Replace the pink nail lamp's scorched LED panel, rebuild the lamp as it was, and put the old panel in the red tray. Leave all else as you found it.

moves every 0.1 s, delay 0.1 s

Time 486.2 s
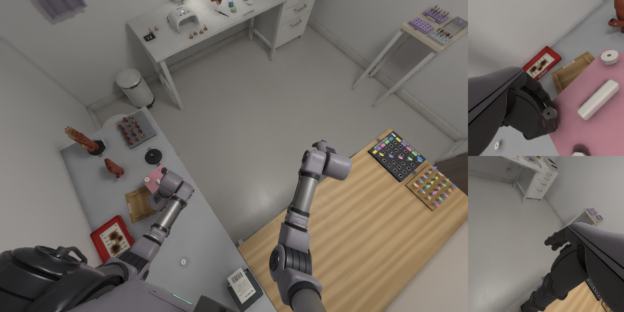C569 R585685321500600500537500593096t515488623i526605624m505606625r484606622l460602603e538644227 L414730282500600500584500555018t515473625i522440626m505441626r489460566l473462559e426652221

L500500500500501500500r500500497l500500497
L500500500500511500500t501490498r500500497
L500501500500525500500r500500497l500500498
L500501500500538500500m500504498r500500497l500500498
L501500501501547500500t501488497i499508498m500504498r500500497l500500498
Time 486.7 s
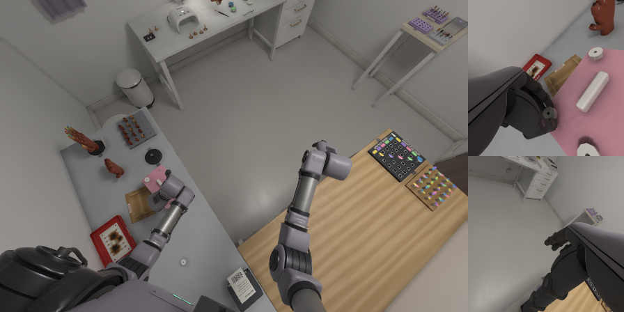C569 R585685321500600500537500593096t515488623i526605624m505606625r484606622l460602603e538644227 L414730282500600499595500532016t515472625i522441625m505442625r489460561l473462556e427652217

L501500500501551500500t501487496m500505498l500499498
L501500500501552500500t501485496i499510497r500499497l500499498
L501501500501553500500t501486496l500499498
L501501500501553500500l500499498
L501500499500554499500r500499499
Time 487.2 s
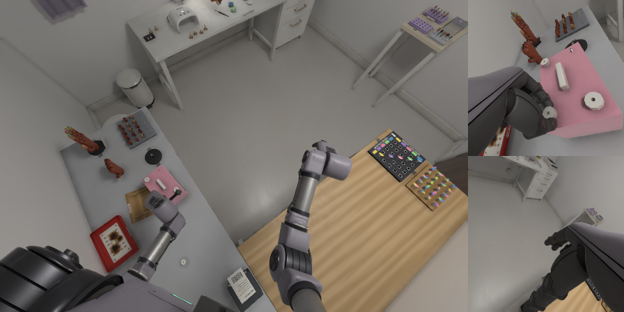C569 R585685321500600500537500593096t515488623i526605624m505606625r484606622l460602603e538644227 L414730282499600499581500442016t515472624i522440626m505442625r488459557l473461552e421646199

L501500499500552499500
L501500499501548499500
L501500498500545499500r500499499l500499499
L500500498500541499500
L500500499500535499500
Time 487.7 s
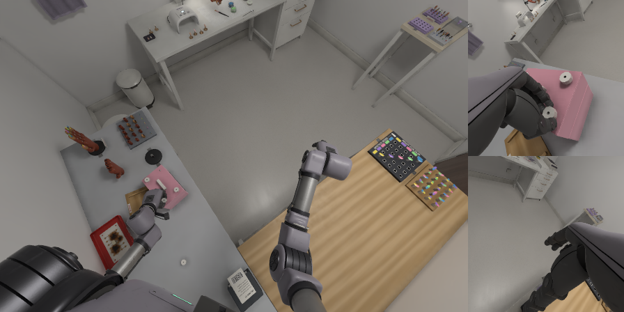C569 R584685321500600500537500593096t515488623i526605624m505606625r484606622l460602603e539644227 L415730282499600499505499400016t515472624i522440626m505441625r488458556l472460551e403637193

L499500499500532500500
L499501499500531500500t501488497m500505498
L499501498500532500500t501490498i499509497m500504499
L499500498499533500500t501489497i499510496m500504498
L499501498499535500500t501487497i499511496
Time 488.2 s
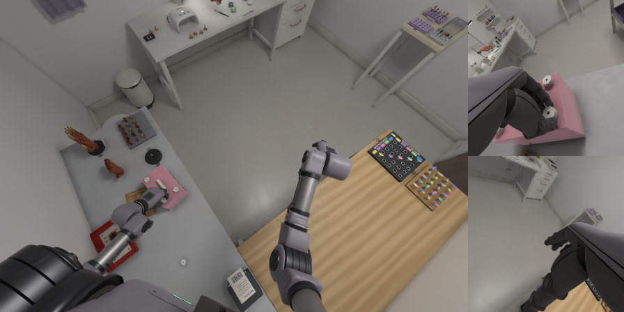C569 R585685321500600500537500593096t515488623i526605624m505606625r484606622l460602603e538644227 L415731282499600501447500415016t515472624i522440626m505441625r488457555l472460550e391632199

L499501498499539500500m500505497
L499500498498545500500m500505498
L499500498498549500500
L499500498499551499500t501487496
L499500498499552499500
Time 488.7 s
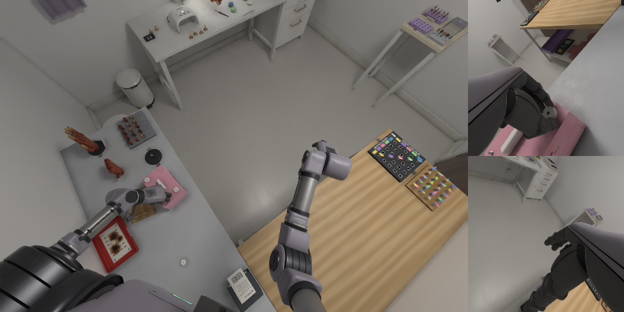C569 R585685321500600500537500593096t515488623i526605624m505606625r484606622l460602603e538644227 L415731282499600501402499478016t515472624i522440626m505441625r488457555l472460550e379629217

L499500499499553500500
L498500499499553501500
L498500499498554501500
L498501500498553501500
L498500500499553501500
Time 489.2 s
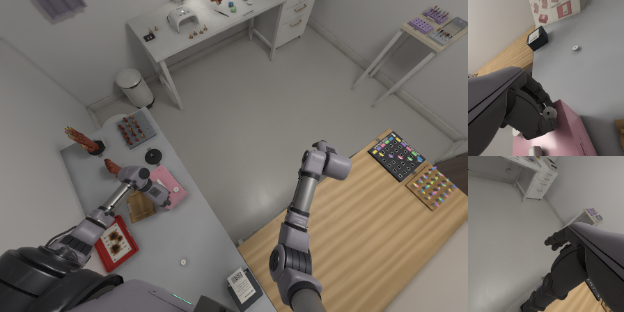C569 R585685321500600500537500593096t515488623i526605624m505606625r484606622l460602603e538644227 L415731281501600501428500569016t515472624i522441626m505442625r488457555l472460550e390639232

L498500500499548501500
L499500501499540502500
L499500501500527502500i499511496m500503499
hold
hold
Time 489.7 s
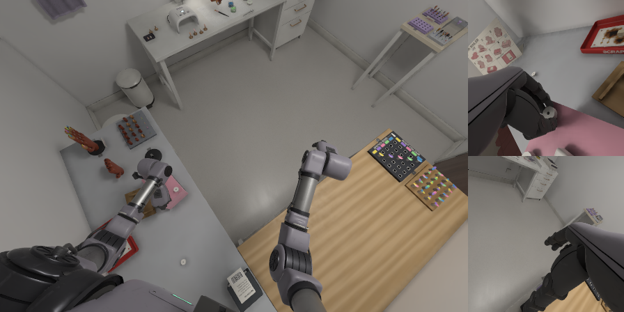C569 R585685321500600500537500593096t515488623i526605624m505606625r484606622l460602603e538644227 L415731281501600500488500599016t515472624i522441626m505442625r488457555l472460550e408648235

Lt501487497
Lt500494499i500505499m500502500
Lt500501500i500499500m500501500
Lm500499500
Lt500501500
Lt500501500i500499500m500499500
Lt500502500m500498500
Lt500505500i501495500m500494500r500500501l500500501
L500499500t500506500i501490499m500487499r500501505l500501504
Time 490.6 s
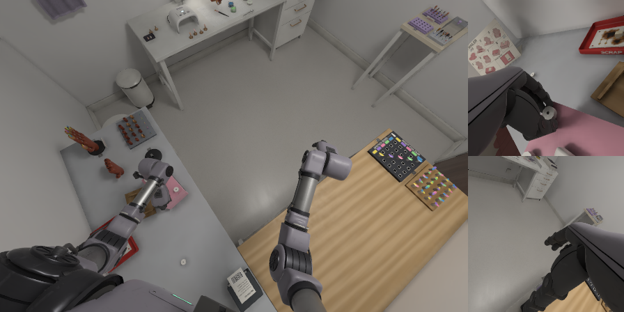C569 R585685321500600500537500593096t515488623i526605624m505606625r484606622l460602603e538644227 L415731281500600500489500599022t515475624i522438626m505439626r488457555l472460550e409648235

L500493499t500504500i501492499m500489499r500501506l500501505
L500485498t500501500m500494500r500500506
L502482492500494500500t500498500i500499500m500500501r500501505l500501504
L506484482500486500500r500501504l500501504
L510492469499475500500m500501500r500502503l500501503
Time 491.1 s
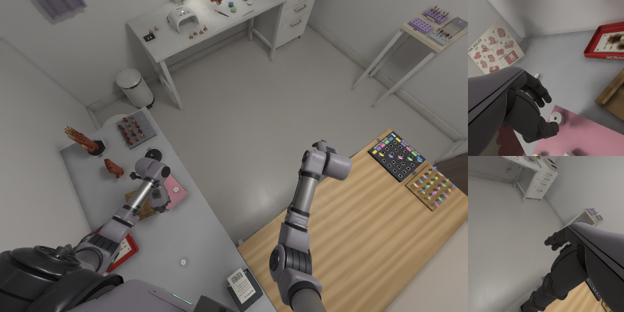C569 R585685321500600500537500593096t515488623i526605624m505606625r484606622l460602603e538644227 L415724279500600501482499598035t515478624i523429625m505428626r489459563l473461557e405647232

L514499457499466499500r500501502l500501502
L517508450500461499500
L518517448500460499500
L518523449500459499500
L517526449500459499500
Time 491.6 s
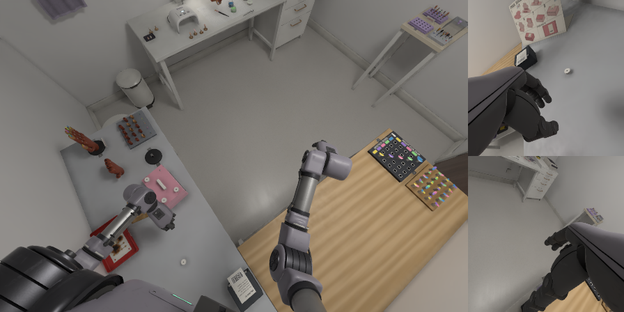C569 R585685321500600500537500593096t515488623i526605624m505606625r484606622l460602603e539643227 L424728256499600500427499568033t515477624i523429625m505429625r489460566l473462559e391637213

L517527449500459499500
L517526450500460499500
L517527449500460500500
L516526450500461500500
L516525452501462500500
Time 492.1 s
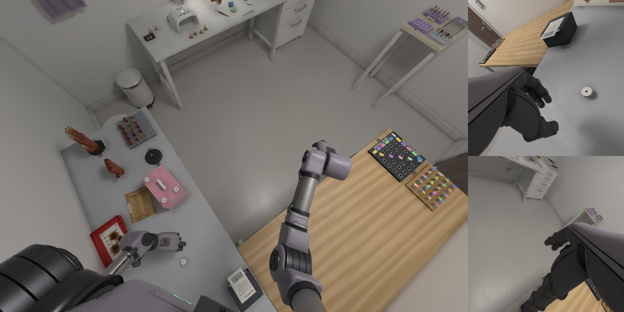C569 R584685321500600500537500593096t515488623i526605624m505606625r484606622l460602603e538644227 L433742229500600499400500501033t515477624i523429625m505429625r489460566l473463559e397630188

L514522458501467500500
L511516469500475500500
L507511478500482501500
L503506489500491501500
hold
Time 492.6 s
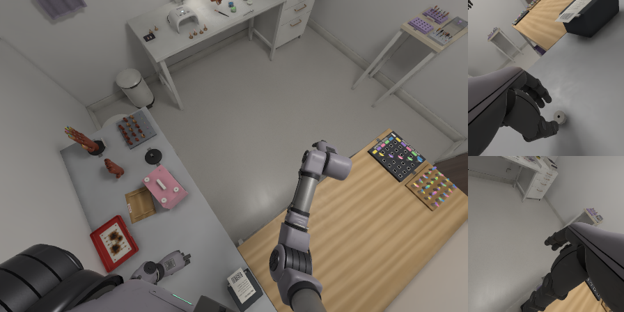C569 R585685321500600500537500593096t515488623i526605624m505606625r484606622l460602603e538644227 L439751211499600500412499453033t515477624i523429625m505429625r489460566l473463559e408627175

L500500501
hold
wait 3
L501500501
hold
hold
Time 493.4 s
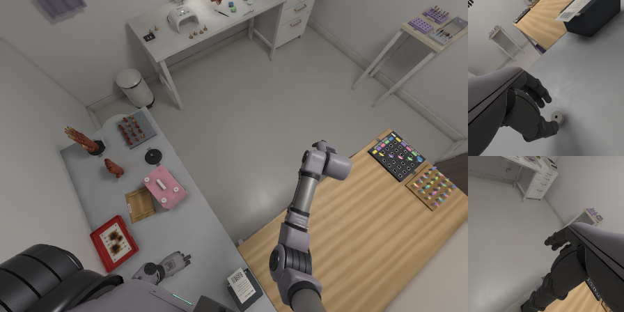C569 R585685321500600500537500593096t515488623i526605624m505606625r484606622l460602603e538644227 L439751211499600500412499453033t515477624i523429625m505429625r489460566l473463559e409627175

hold
L500507500500506499500
L500514500500511499500
L499518501500508500500
L500518500
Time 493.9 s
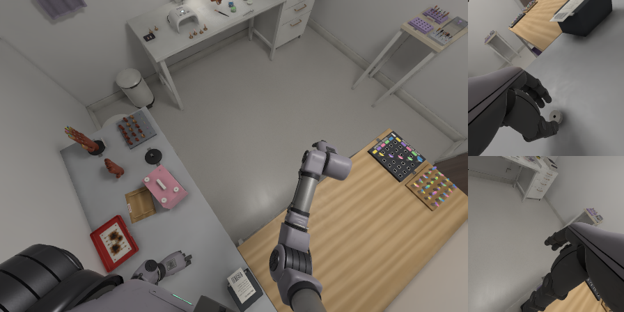C569 R585685321500600500537500593096t515488623i526605624m505606625r484606622l460602603e538644227 L439754212500600500408500460033t515477624i523429625m505429625r489460566l473463559e409630178

L500511500
hold
hold
hold
hold
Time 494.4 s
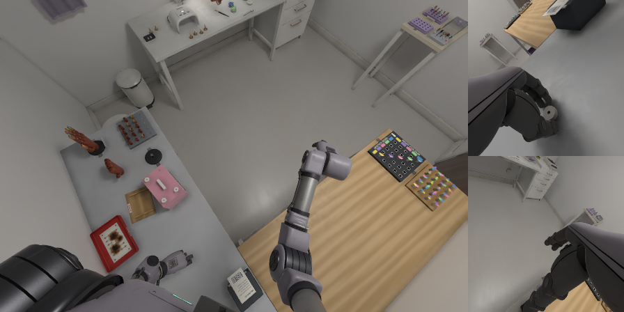C569 R585685321500600500537500593096t515488623i526605624m505606625r484606622l460602603e538644227 L439759212500600500407500463033t515477624i523429625m505429625r489460566l473463559e410633182

hold
L500500499
L500501499
hold
L500500500
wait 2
Lt500497500i500503500m500504500
Lt500495500i500504500m500505500
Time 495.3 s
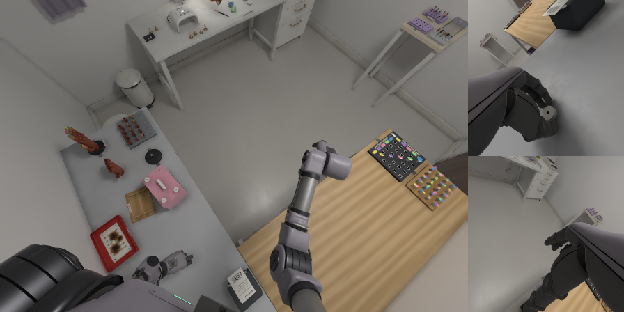C569 R585685321500600500537500593096t515488623i526605624m505606625r484606622l460602603e538644227 L439759211500600500407500463033t515477624i523429625m505429625r489460566l473463559e410633182

Li500504500m500505500
Lt500496500i500504500m500505500
Lt500496500i500504500m500505500
Lt500496500i500504500m500505500
Lt500496500i500504500m500505500
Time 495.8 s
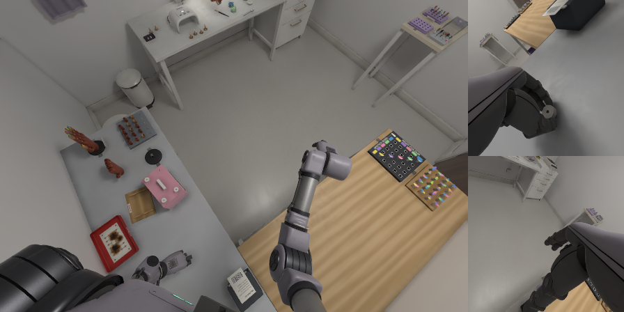C569 R585685321500600500537500593096t515488623i526605624m505606625r484606622l460602603e538644227 L439759211500600500407500463020t515471624i522435625m505437625r489460566l473463559e410633182

Lt500500499i500500501m500501500
Lt500495499i500501500m500502499
Lt501491498i500503499m500503498r500500497l500500498
Lt501488497i500505498m500505497
Li500505498r500500497l500500497
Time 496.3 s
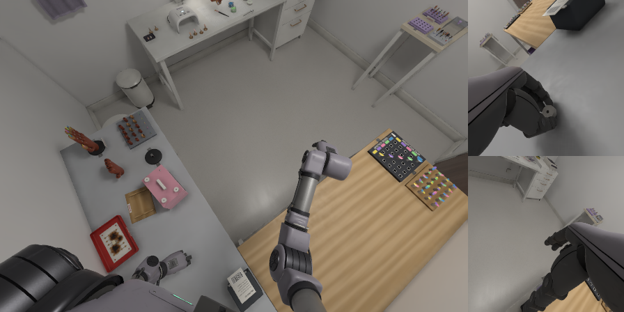C569 R585685321500600500537500593096t515488623i526605624m505606625r484606622l460602603e538644227 L439759211500600500407500463017t515469624i522436626m505439625r489460564l473462558e410633182

Lt501489497i499507498m500506498r500500497
Ll500500498
Lr500500497l500500498
Lm500506498r500499497l500500498
L500495502
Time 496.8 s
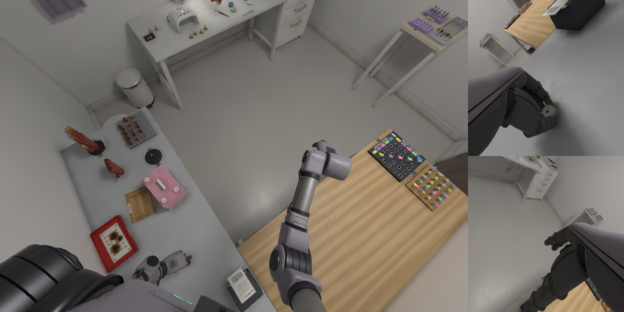C569 R585685321500600500537500593096t515488623i526605624m505606625r484606622l460602603e538644227 L439759211500600500407500463016t515469624i522437625m505439625r489460560l473462555e410633182

L498487505r500499497l500499498
L495481515
L490476531
L486473544r500499499l500499498
L484471549
